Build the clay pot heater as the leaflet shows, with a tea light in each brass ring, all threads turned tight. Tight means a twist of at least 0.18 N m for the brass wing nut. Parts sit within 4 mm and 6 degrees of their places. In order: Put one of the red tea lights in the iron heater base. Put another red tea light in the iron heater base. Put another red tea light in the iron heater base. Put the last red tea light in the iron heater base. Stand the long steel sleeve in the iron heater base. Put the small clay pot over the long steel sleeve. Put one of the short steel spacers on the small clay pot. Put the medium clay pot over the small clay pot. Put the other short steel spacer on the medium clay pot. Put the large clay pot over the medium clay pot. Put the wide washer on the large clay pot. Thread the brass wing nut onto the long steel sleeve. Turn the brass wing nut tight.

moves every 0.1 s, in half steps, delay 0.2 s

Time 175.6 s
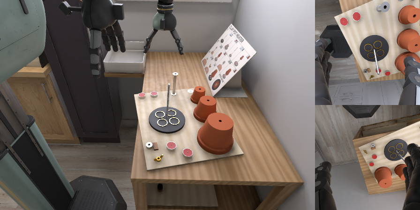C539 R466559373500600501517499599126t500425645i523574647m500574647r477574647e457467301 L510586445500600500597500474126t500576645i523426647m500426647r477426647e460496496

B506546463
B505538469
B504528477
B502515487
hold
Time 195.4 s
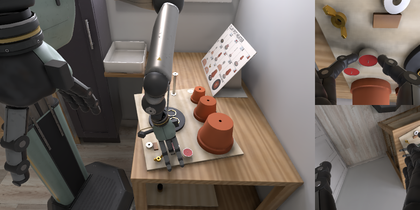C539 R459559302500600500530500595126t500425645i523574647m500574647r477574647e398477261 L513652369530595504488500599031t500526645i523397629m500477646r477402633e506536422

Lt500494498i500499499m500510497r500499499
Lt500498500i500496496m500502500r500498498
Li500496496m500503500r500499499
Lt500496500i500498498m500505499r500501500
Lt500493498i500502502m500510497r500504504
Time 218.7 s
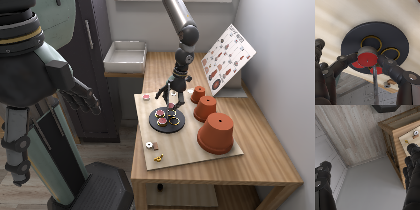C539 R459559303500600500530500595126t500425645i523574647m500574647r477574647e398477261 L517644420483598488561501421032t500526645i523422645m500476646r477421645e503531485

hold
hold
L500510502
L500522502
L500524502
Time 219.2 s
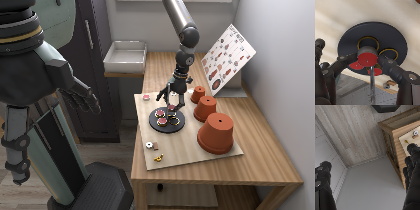C539 R459559303500600500530500595126t500425645i523574647m500574647r477574647e398477261 L517644419483598488561500420032t500526645i523423645m500476646r477422645e503532484

L500518502
L500514502
L498512500
L498506500
hold
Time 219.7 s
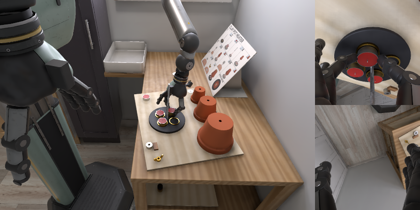C539 R459559303500600500530500595126t500425645i523574647m500574647r477574647e398477261 L517650420483598488561500421032t500526645i523423645m500476646r477422645e504535483

hold
Lt500493498m500510497
L498496502t500499500m500501500
Lt500501500m500499500
Lt500501500
L498498500t500501500m500500499
L498496500t500501500
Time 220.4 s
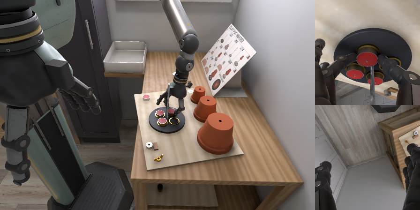C539 R459559303500600500530500595126t500425645i523574647m500574647r477574647e398478261 L517650420483598488561500421035t500527645i523423645m500474647r477422645e504535483

L498486500t500505500i500498499m500496500r500498499
L498474502t500509499i500488494m500492500r500487493e502482502
L498466502t500507500i500483491r500486492
L498468502t500504500i500486492m500496500r500486492
L498478500i500487491r500487491
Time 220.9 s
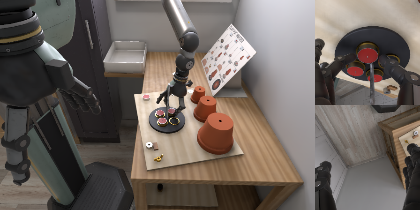C539 R459559303500600500530500595126t500425645i523574647m500574647r477574647e398477261 L517647420483598488561500421045t500532645i523416642m500469646r477416642e504532484

Li500491493r500489492
Li500493494r500492494
Li500496496
L498496502
L495478510i500496496r500499499
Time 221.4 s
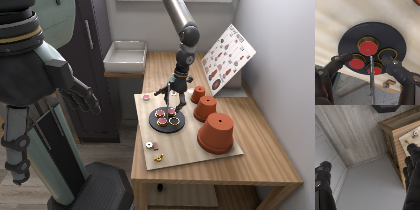C539 R459559303500600500530500595126t500425645i523574647m500574647r477574647e398477261 L517643420483598488561500421050t500535645i523400632m500467646r477398630e503530484

L490460521500502500500i500496496r500498498
L475458546498508500500
L459466572498518500500
L441484585500534500500
L429502587500546500500i500496496
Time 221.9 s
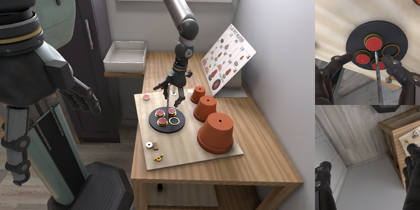C539 R459559302500600500530499595126t500425645i523574647m500574647r477574647e398477261 L514636427483598488557500418050t500535645i523401633m500467646r477399631e498526495

L418520578500554502500e468500543
L415530566500556502500
L421536550500552500500e475522526
L430540535500546500500i500496496e484528515
L454536520500534500500
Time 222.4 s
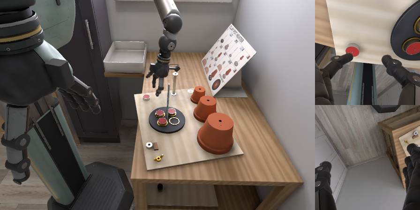C539 R459559303500600500530500595126t500425645i523574647m500574647r477574647e398477261 L494640447479598496515499401050t500535645i523402633m500467646r477399631e488527508

L475530510500524500500
L490516503
L496506502i500496496
L498500500
L496498500500500500500
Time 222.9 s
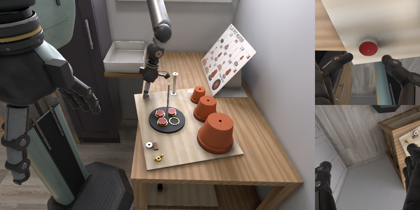C539 R459559303500600500530500595126t500425645i523574647m500574647r477574647e398478261 L485647451479598501492499400050t500535645i523402633m500467646r477399631e488531507

Li500494494
hold
L500500500
L502504500i500496496
L502508500
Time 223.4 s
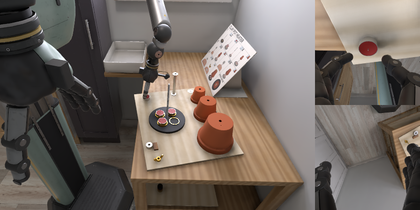C539 R459559303500600500530500595126t500425645i523574647m500574647r477574647e398478261 L485647451479598501492500400050t500535645i523401632m500467646r477399631e489531507

L502510500
L502508500
L500508500
L500508500i500496496
L498508502
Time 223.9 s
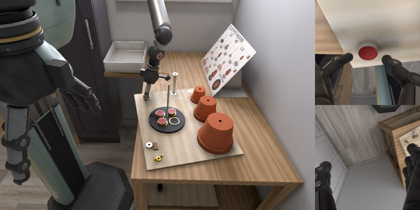C539 R459559303500600500530500595126t500425645i523574647m500574647r477574647e398478261 L486650451479598501492499400050t500535645i523402633m500467646r477399631e489532506

L498508502502500498500t500497500m500503500r500498498
L498510500t500493500m500506500
L498510500t500490500m500509500
L498508500t500495500m500504500
L498506500t500496499i500496497m500506499r500499499e498510500
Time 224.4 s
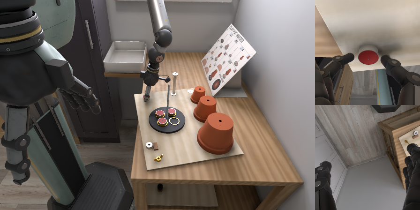C539 R459559303500600500530500595126t500425645i523574647m500574647r477574647e398478261 L486653451479598502492501400040t500530645i523402633m500472646r477400631e490533504

Lt500492498i500499499m500513497r500501501
Lt500487496i500503502m500520494r500504504
Li500507505r500507505
Lt500486496i500506505r500507505
L500488498i500507505r500507505
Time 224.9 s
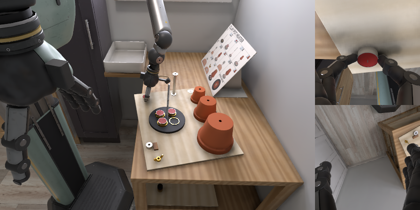C539 R459559303500600500530500595126t500425645i523574647m500574647r477574647e398477261 L486654451480598502492501400032t500526644i523404634m500476646r477404635e490535505

L502470496500504500500i500507504r500507504
L507448489500508500500t500487496i500506504m500518494r500507504
L514428477500512500500i500507504r500506504
L524412464500514500500i500507504r500507504
L533402451500516500500
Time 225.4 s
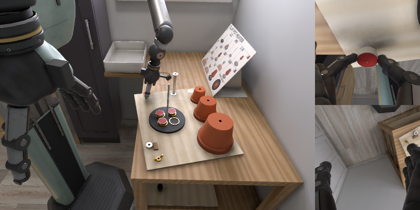C539 R459559303500600500530500595126t500425645i523574647m500574647r477574647e398477261 L488644449480598503486500401032t500526644i523413641m500476646r477414641e490530505

L538400445500516502500i500504502r500502501e536454459
Re502502500 L540400444500516502500i500503501r500501500e539434448
L540402444500516500500e536418439
L542400442500516500500i500503501r500502500e533412433
L542408440502518500500r500503501e528412424
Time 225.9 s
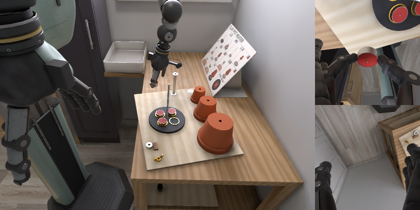C539 R459559303500600500530500595126t500425645i523574647m500574647r477574647e398478261 L499617434481598505472500404032t500526644i523420644m500476646r477419644e498514495

L547410434500518500500e522420420
L549424432500518502500e516428417
L553438429500520500500e515438409
L547472436500520500500
L540506446500518500500
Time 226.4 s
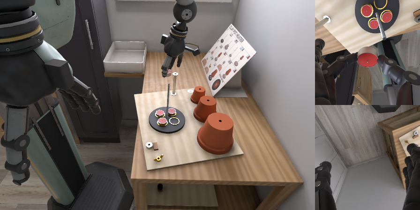C539 R459559303500600500530500595126t500425645i523574647m500574647r477574647e398477261 L512595416481598509456500410032t500526644i523422645m500476646r477422645e504493474

L528544461500516500500
L519578474498514500500
L511602487498510498500
L504616498
L498620502
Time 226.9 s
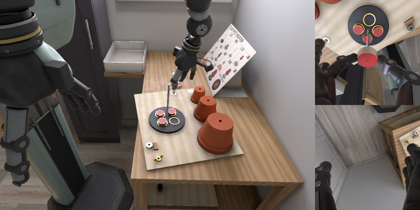C539 R459559302500600500530500595126t500425645i523574647m500574647r477574647e398478261 L520609406482598512443500418032t500526644i523422645m500476646r477422645e509501458

L498616504
R498498502 L498604504e508582485
L498584502e505578488
L498560502e501556490
L498534502e499530494
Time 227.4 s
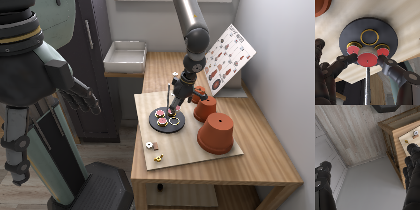C539 R459559302500600500530500595126t500425645i523574647m500574647r477574647e398478261 L520639406482598512443500418032t500526644i523422645m500476646r477422645e512522452

L498516502
hold
L498500502
hold
hold
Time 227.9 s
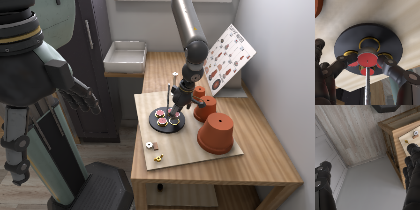C539 R459559302500600500530500595126t500425645i523574647m500574647r477574647e398477261 L520644406483598512443500418032t500526644i523422645m500476646r477422645e512526452

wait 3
L498498504
hold
hold
L500498502
L500500500
L496512498
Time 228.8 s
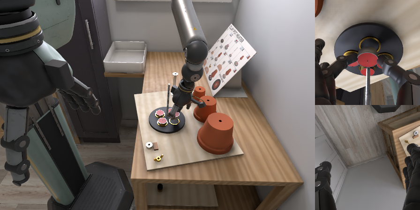C539 R459559302500600500530500595126t500425645i523574647m500574647r477574647e398477261 L520644406483598512443500418032t500526644i523422645m500476646r477422645e512526452

L494524495
L496524498
L498516500
L498514502
L498514502
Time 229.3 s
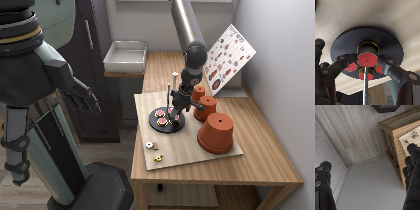C539 R459559302500600500530500595126t500425645i523574647m500574647r477574647e398477261 L520648405483598512443500418032t500526644i523422645m500476646r477422645e511529450

L498508502
hold
hold
Lt500494499m500510498
L498496502t500499500m500501500
Lt500501500m500499500
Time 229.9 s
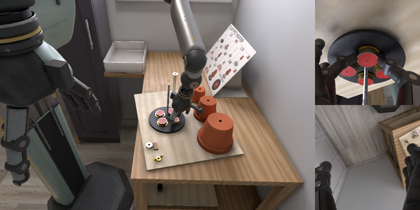C539 R459559302500600500530500595126t500425645i523574647m500574647r477574647e398477261 L520651405483598512443500418032t500526644i523422645m500476646r477422645e511531449

hold
Lt500501500m500500499
L500496502t500501500m500500499
L500486502t500505500i500498499m500496500r500498499
L498474502t500508500i500488494m500493501r500488494
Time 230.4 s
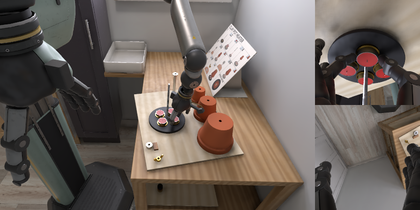C539 R459559302500600500530500595126t500425645i523574647m500574647r477574647e398477261 L520650405483598512443500418036t500528645i523422645m500474646r477422645e511530449

L498468502t500507500i500486492r500486492
L498466502t500504500i500486492r500486492
L498478502i500487491m500499500r500487491
L498492502i500489492r500489492
Li500492494r500492494
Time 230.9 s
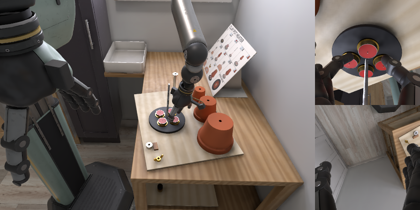C539 R459559302500600500530500595126t500425645i523574647m500574647r477574647e398477261 L520643405483598511443500418049t500534645i523407637m500467647r477408637e512526451

hold
L500494502t500498500i500498498m500502500r500498498
L503472506t500495500m500505500
L511448515500498500500t500496500i500499499m500506499
L525428537498492498500t500499500i500498498m500501500
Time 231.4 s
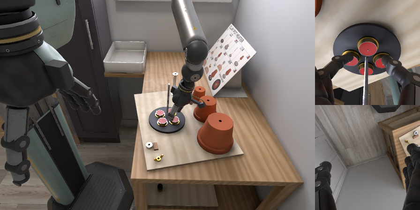C539 R459559302500600500530500595126t500425645i523574647m500574647r477574647e398477261 L520642405483598512443500418048t500534645i523399631m500468647r477399631e512524452

L536420560496488496500t500499500m500501500
L542422583495484493500t500495499i500499499m500507499r500498498
L540432598495480493500t500499500i500498498m500501500r500497497
L529446611495478491500t500497499m500504499r500497498
L516458620497476490500t500501501i500496496m500497501r500496496
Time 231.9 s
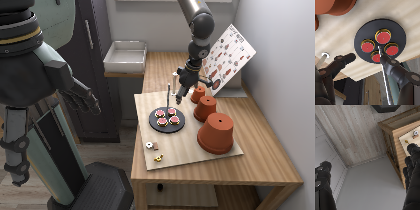C539 R459559302500600501530499595126t500425645i523574647m500574647r477574647e398477261 L529623419486599507452500412037t500530645i523400632m500474646r477401632e508512473

L494472620497476490500r500497497e443486613
L478482618497476490500
L465496607497478490500
L457510588497480492500
L464518559499484494500
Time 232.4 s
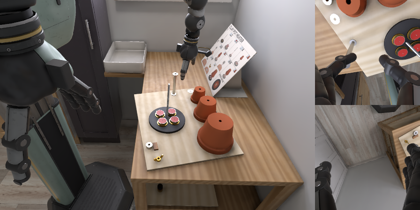C539 R459559303500600500530499595126t500425645i523574647m500574647r477574647e398477261 L529615451495600501473500404040t500530645i523400632m500473647r477398629e490510505

L475520534500488496500e469528533
L489512513
hold
L498498498
hold
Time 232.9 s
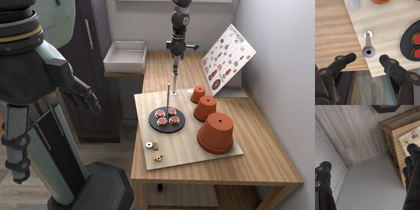C539 R459559303500600500530500595126t500425645i523574647m500574647r477574647e398478261 L523619463499600500483500401040t500530645i523400632m500472647r477397629e481515514

hold
hold
L496500500
hold
hold
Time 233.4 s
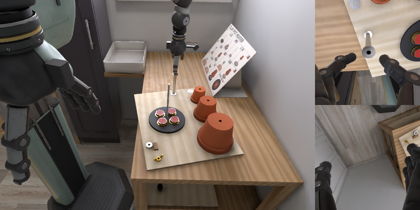C539 R459559303500600500530500595126t500425645i523574647m500574647r477574647e398478261 L523619463499600500483500401040t500530645i523400632m500472647r477397629e482515514

hold
hold
L498502500500500498500
L498506500
L498508500
L500508498
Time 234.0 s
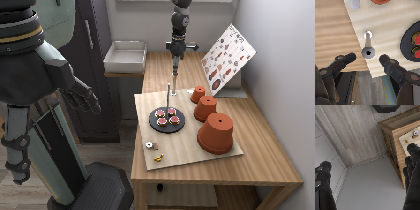C539 R459559303500600500530500595126t500425645i523574647m500574647r477574647e398478261 L523620463500600500483500401040t500530645i523400632m500472647r477397629e482516514

L498508498
L498508498
L498508500e504512496
L498508500e502514500
L498508502
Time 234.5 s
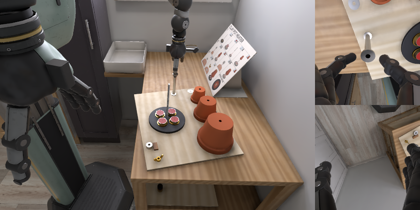C539 R459559303500600500530500595126t500425645i523574647m500574647r477574647e398477261 L523623462500600500483500401040t500530645i523400632m500472647r477397629e483517513

L498508500
L498508500
L498508500500498498500
L498508500
L496510500t500497500i500497497m500502500
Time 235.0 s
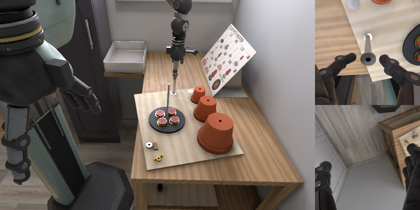C539 R459559303500600500530500595126t500425645i523574647m500574647r477574647e398477261 L523625462500600500483500401040t500530645i523400632m500472647r477397629e483519513

L496510500t500494500m500506500
L498508500
L498508500t500494500m500506500
L498506500t500494500m500506500
L498504500t500494500m500506500
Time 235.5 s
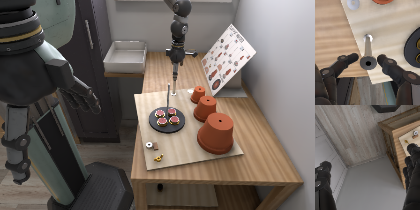C539 R459559303500600500530500595126t500425645i523574647m500574647r477574647e398477261 L523628462500600500484500401029t500525645i523401632m500478647r477397629e483520513

Lt500494500m500506500
Lt500494500m500506500
Lt500494500m500506500
Lt500494500m500505500
Lt500498499i500497497m500503499
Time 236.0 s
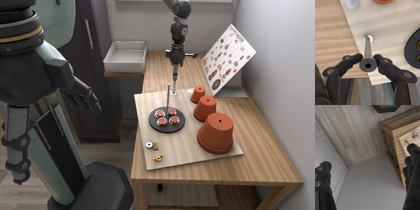C539 R459559303500600500530500595126t500425645i523574647m500574647r477574647e398477261 L523629462501600500484500401013t500517645i523401632m500486647r477397629e484520513

Lt500494497i500498498m500510495r500503503
Lt500490495i500502501m500517492r500506505
Lt500488495i500504504m500519491
Lt500487495i500505504m500519491r500506505
Li500504503r500506505
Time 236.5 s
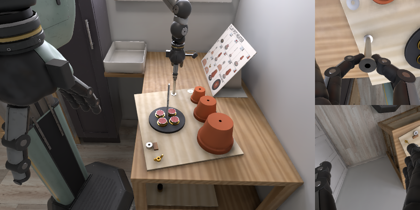C539 R459559303500600500530500595126t500425645i523574647m500574647r477574647e398477261 L523629462501600500484500401008t500515645i523405636m500488646r477402633e484520513

Lt500488495i500504503r500507505
L498496498r500507505
hold
L498496498i500502501r500506503
hold
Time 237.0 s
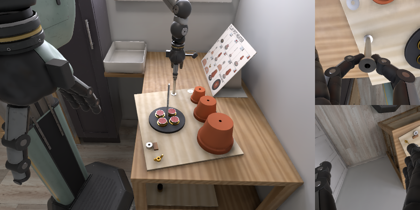C539 R459559303500600500530500595126t500425645i523574647m500574647r477574647e398477261 L523629462501600500484500401008t500514645i523410639m500488646r477410639e484520513

hold
L498478500i500503502r500505503
L498456500i500504502r500506503
L496432498
L495412491
